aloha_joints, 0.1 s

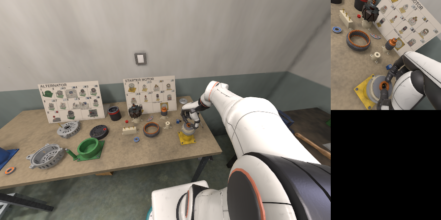R joints 23 -15 126 7 60 -71, 448 -86 131, -17 -6 -98, 92 34 -18, 11, tips 24 43 155, 25 87 156, 9 64 89, -14 60 80, -31 59 73. Torso joints 430. Base. Camera 23 141 655, 74 -13 -66, -17 -98 0
[0.408, -0.262, 2.201, 0.129, 1.047, -1.247, 0.08, 0.024, 0.043, 0.155, 0.025, 0.087, 0.156, 0.009, 0.064, 0.089, -0.014, 0.060, 0.080, -0.031, 0.059, 0.073, 0.430, 0.000, 0.000, 0.000]

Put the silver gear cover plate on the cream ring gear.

[0.411, -0.255, 2.206, 0.138, 1.034, -1.253, 0.00, 0.025, 0.050, 0.152, 0.026, 0.080, 0.154, 0.009, 0.064, 0.089, -0.014, 0.059, 0.080, -0.030, 0.058, 0.073, 0.430, 0.000, 0.000, 0.000]
